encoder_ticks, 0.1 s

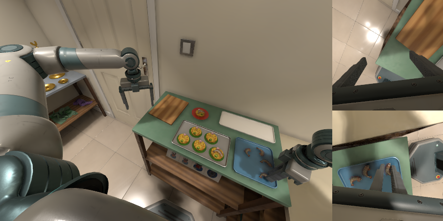R joints 106 59 -125 131 -98 68 4, 448 -308 29, 0 0 -100, -92 39 0, 19. L joints 104 64 -105 117 94 -85 87, 517 367 122, 0 0 -100, 57 -82 0, 128. Torso joints 701. Base. Camera 129 33 578, 64 29 -71, 41 -91 0
3256,2715,624,3534,933,2827,2095,19,3230,2778,851,3378,3121,1083,3036,128,701,0,0,2048

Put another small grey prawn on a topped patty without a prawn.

3232,2716,631,3530,915,2824,2099,19,3231,2778,852,3378,3122,1082,3036,128,700,0,0,2048
